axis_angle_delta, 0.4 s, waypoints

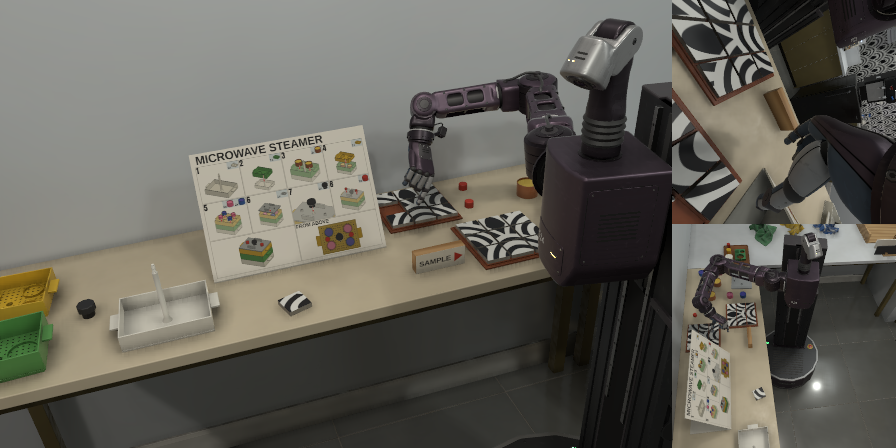R 299 -424 120, 44 -3 -90, -24 96 -15, 48, tips 13 -2 104, 13 81 106, 6 37 62, -8 34 55, -18 33 50. Base. Camera 502 951 853, -1 -86 -50, -100 6 -8

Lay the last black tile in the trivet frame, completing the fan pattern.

position: 10.2 11.5 0.8; rotation: 0.57 0.05 0.82 7.4; gripper: 4.8; thumb: 0.0 0.0 0.0; index: 0.0 0.1 0.0; middle: 0.0 0.0 0.0; little: 0.1 0.0 -0.1
